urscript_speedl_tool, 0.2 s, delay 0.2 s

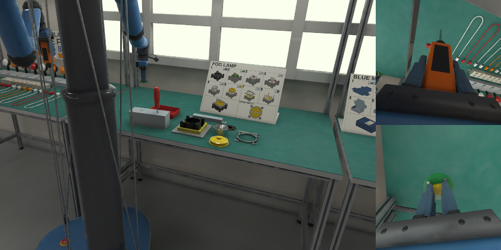R -274 460 1801, -1 100 0, 6 0 -100, 17. L -711 257 1477, 5 96 27, -98 -1 21, 46. Base. Camera 567, 1 40 92, 100 -3 0

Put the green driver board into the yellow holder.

speedl(in_tool([-0.009, 0.010, -0.018, 0.00, 0.00, 0.00]), a=5) # right
rq_move(255) # right
speedl(in_tool([0.000, 0.000, 0.000, 0.00, 0.00, 0.00]), a=5) # left
rq_move(156) # left
set_base([0.000, 0.000, 0.00])
